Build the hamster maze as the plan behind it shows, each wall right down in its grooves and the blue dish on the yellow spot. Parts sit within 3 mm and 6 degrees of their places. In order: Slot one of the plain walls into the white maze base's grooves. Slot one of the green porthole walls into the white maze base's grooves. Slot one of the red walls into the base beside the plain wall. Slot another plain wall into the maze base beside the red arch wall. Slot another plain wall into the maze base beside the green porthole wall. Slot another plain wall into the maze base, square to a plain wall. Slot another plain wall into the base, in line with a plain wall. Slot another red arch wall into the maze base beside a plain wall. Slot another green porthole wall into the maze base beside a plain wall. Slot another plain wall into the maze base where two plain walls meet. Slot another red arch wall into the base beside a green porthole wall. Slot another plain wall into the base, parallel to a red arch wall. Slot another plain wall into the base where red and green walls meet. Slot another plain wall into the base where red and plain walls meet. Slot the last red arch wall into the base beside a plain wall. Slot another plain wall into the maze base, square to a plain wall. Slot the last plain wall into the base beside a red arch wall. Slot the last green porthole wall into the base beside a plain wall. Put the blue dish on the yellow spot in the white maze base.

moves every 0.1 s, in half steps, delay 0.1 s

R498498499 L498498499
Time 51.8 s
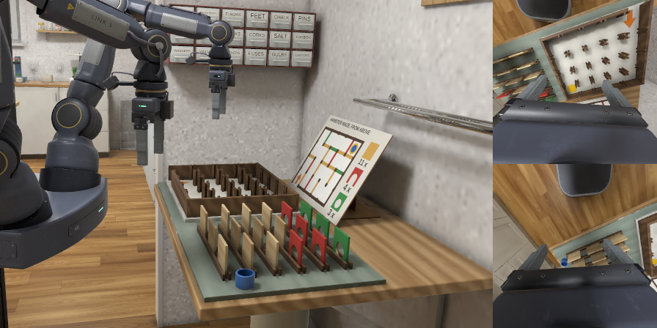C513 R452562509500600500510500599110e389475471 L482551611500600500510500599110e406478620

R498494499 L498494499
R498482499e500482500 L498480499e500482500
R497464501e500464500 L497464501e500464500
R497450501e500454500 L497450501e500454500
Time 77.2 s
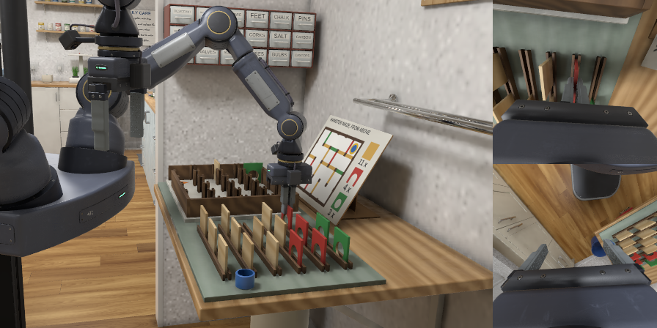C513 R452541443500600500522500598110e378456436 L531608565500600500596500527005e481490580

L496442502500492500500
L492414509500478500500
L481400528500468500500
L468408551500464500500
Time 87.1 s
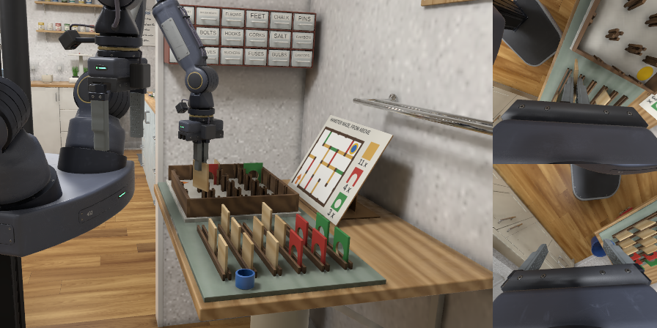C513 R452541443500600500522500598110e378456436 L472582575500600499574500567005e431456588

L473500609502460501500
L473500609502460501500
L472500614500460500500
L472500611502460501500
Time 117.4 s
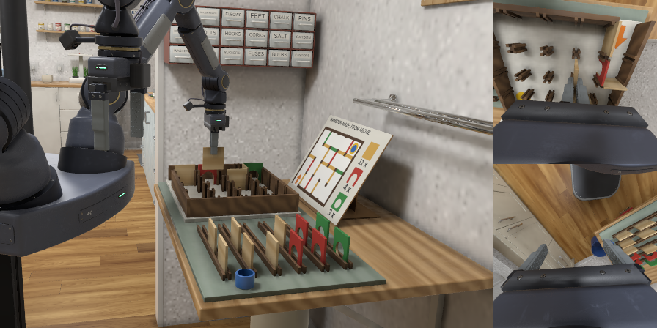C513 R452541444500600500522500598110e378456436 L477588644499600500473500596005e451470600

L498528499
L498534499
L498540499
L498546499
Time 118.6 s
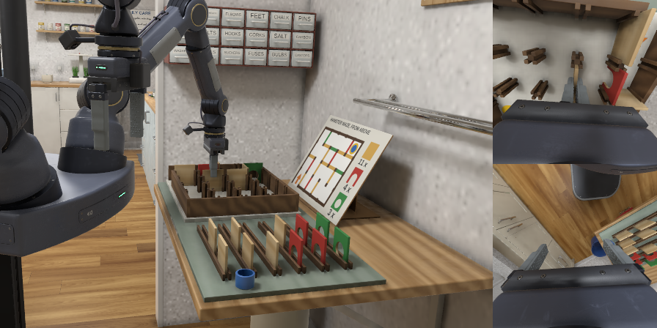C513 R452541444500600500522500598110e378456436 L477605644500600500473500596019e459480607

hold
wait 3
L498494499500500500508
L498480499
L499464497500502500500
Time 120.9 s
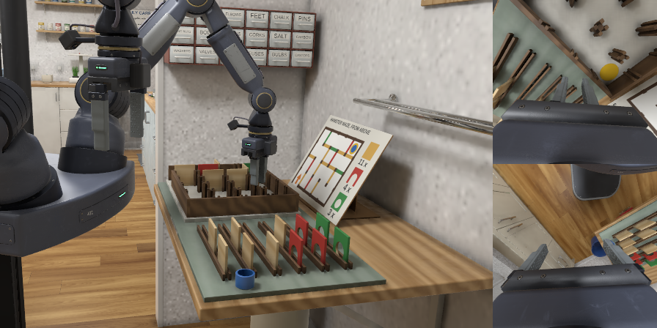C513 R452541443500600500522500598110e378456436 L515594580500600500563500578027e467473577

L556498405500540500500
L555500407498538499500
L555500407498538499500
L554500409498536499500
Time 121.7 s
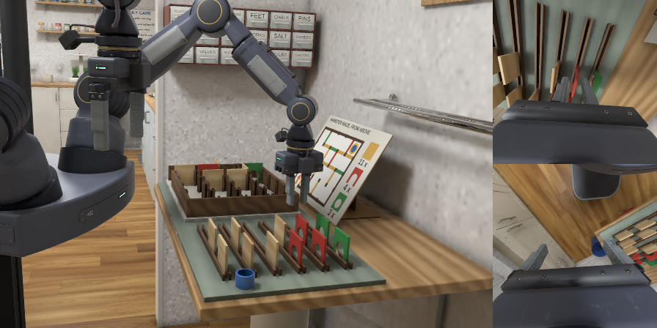C513 R452541443500600500522500598110e378456436 L537598542500600500594500534027e481487560

L510552483
L500550496
L499532502500500500500
L499516502
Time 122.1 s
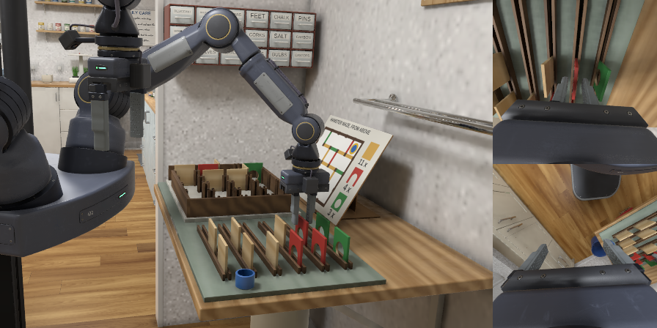C513 R452541443500600500522500598110e378456436 L538608540499600500596501527027e485494558

L499506502
L497502501
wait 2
L497498501500500500473
hold
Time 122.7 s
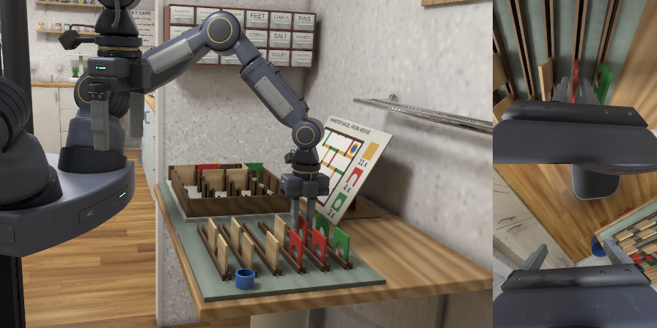C513 R452541443500600500522500598110e378456436 L538608540499600500596501527027e486494558

hold
hold
hold
hold
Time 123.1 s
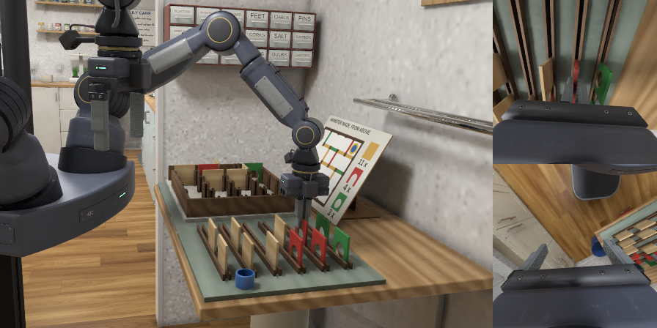C513 R452541443500600500522500598110e378456436 L538608540499600500596501527005e486494558

L499494502
L499480502
L497460501499498497500
L495430504499492497500
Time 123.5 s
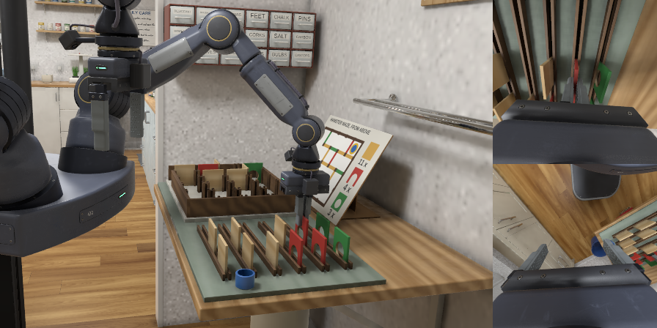C513 R452541443500600500522500598110e378456436 L538603540501600500596500528005e484491558

L488412512500484500500
L474408529501478503500
L458420547499474502500
L445440565500470500500
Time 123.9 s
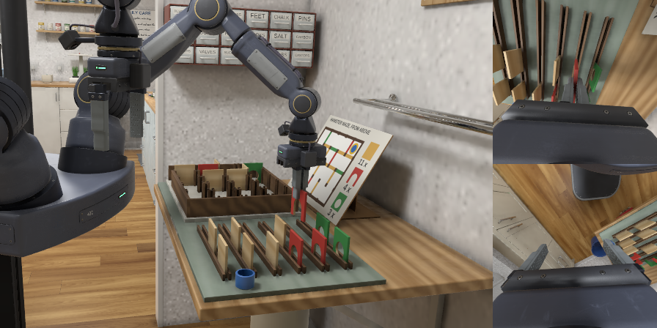C513 R452541443500600500522500598110e378456436 L533587546500600500591500541005e474478563

L436466576500468500500
L431484582502466501500
L429496586502464501500
L431500582500464500500
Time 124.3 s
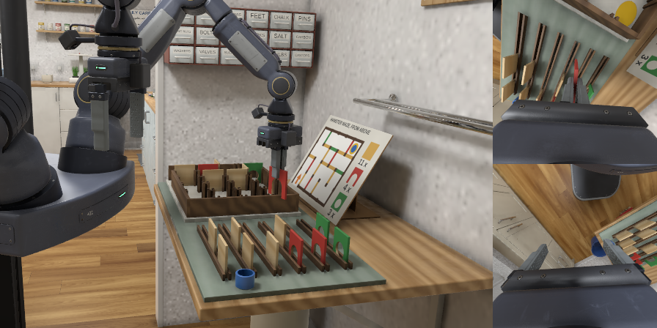C513 R452541443500600500522500598110e378456436 L518582565500600500576500565005e464469571

L430500584500464500500
L428498583499462502500
L428498583499462502500
L428498583500460500500
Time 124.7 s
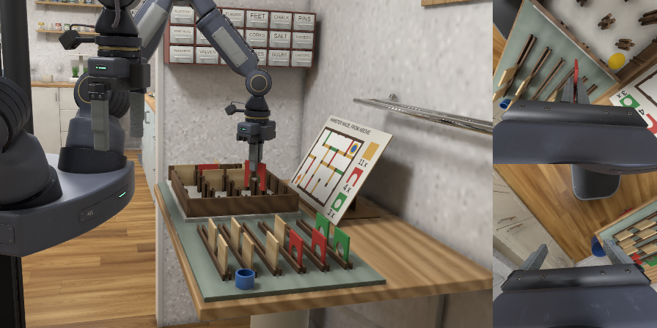C513 R452541443500600500522500598110e378456436 L505582580500600499558501581005e455464579

L430500584502460501500
L431498582502460501500
L430498584500462500500
L428498583500462500500
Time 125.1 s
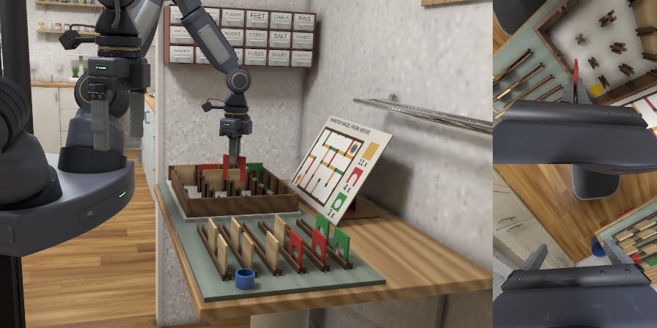C513 R452541443500600500522500598110e378456436 L491582598500600500533500595005e446461586

L428500583500462500500
L430500579500464500500
L428498583502464501500
L429498581502466501500
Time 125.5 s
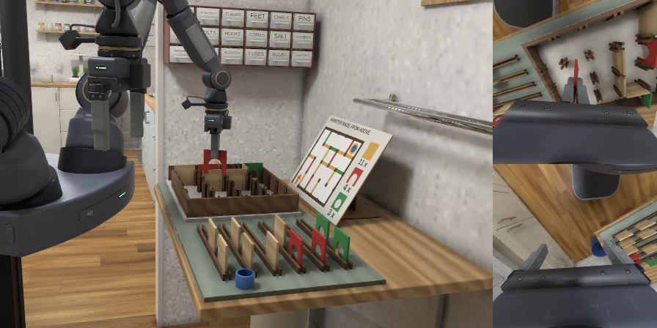C513 R452541443500600500522500598110e378456436 L476582616500600500506500600005e438460591

L431500582500468500500
L430500584500468500500
L434502577500472500500
L447506562502474501500
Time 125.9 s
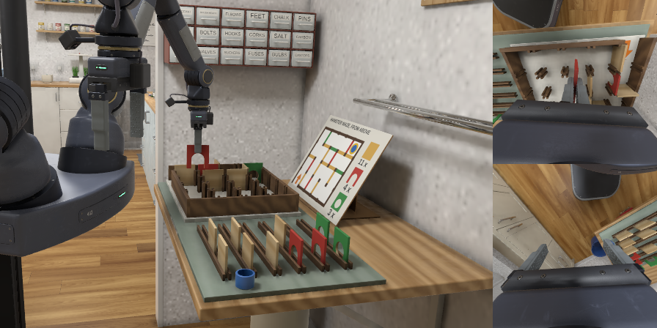C513 R452541444500600500522500598110e378456436 L463583633500600499483501599005e436460595

L461510542502478501500
L482512519500488500500
L494514506500496500500
L500510500
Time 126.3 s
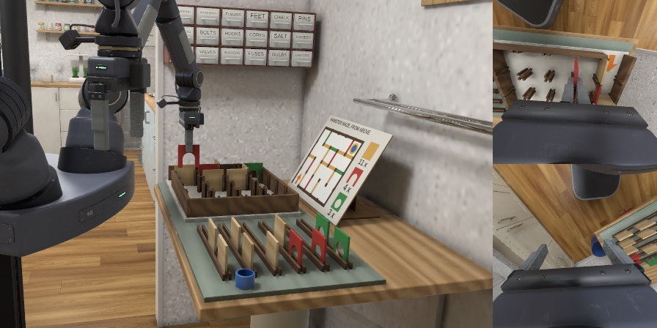C513 R452541444500600500522500598110e378456436 L458586638500600500473500596005e438463598

L498504499
hold
hold
L498500499
L498504499
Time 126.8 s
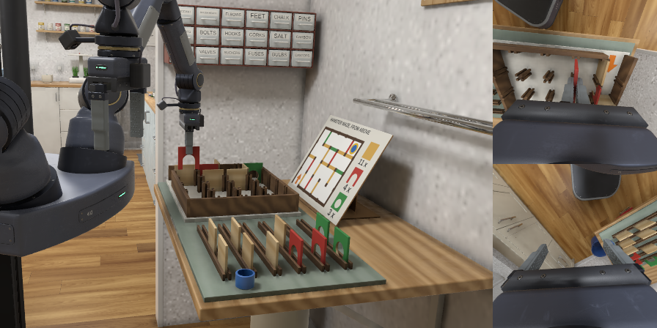C513 R452541444500600500522500598110e378456436 L458586638500600500473500596005e439463598

L498512499
L499520497
L499526497
L500530500
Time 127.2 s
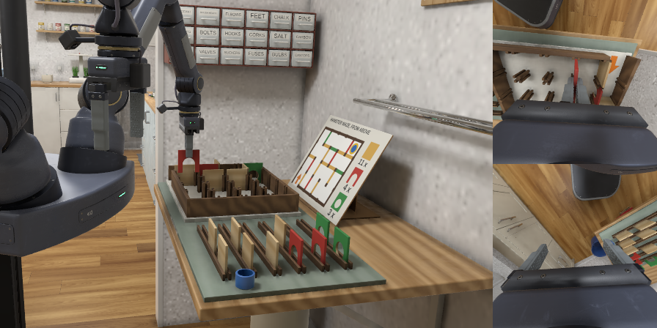C513 R452541444500600500522500598110e378456436 L458590638500600500473500596005e442465600

L499534502
L498542499
L498548499
L498548499
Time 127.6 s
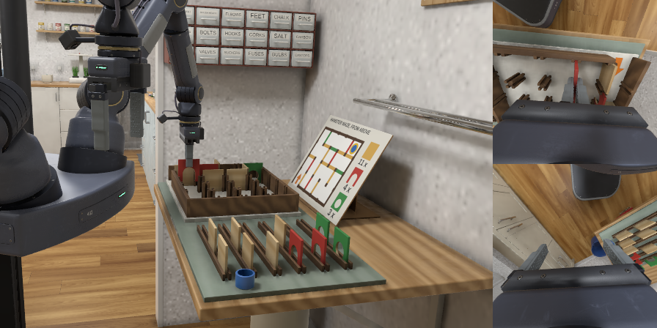C513 R452541444500600500522500598110e378456436 L458599638500600500473500596005e447471605

L498540499
L498526499
L498512499500500500514
L498504499
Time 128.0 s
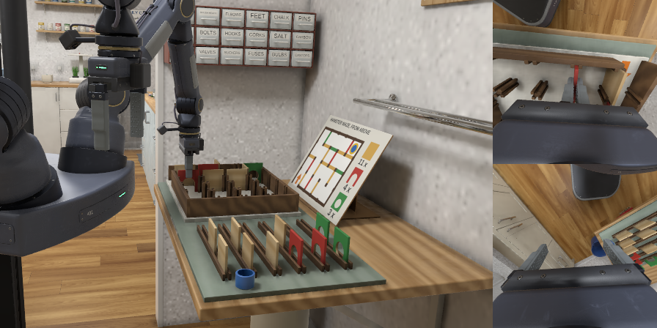C513 R452541444500600500522500598110e378456436 L458605638500600500473500596005e449475609

L498500499
hold
hold
hold
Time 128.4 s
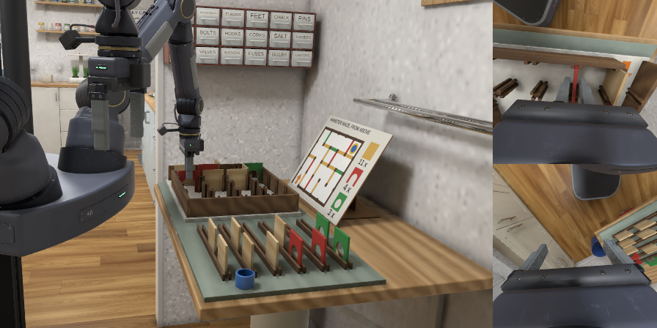C513 R452541444500600500522500598110e378456436 L458606638500600500473500596019e450475609

L498498499500500500508
L498486499
L498470499
L503456495501504498500
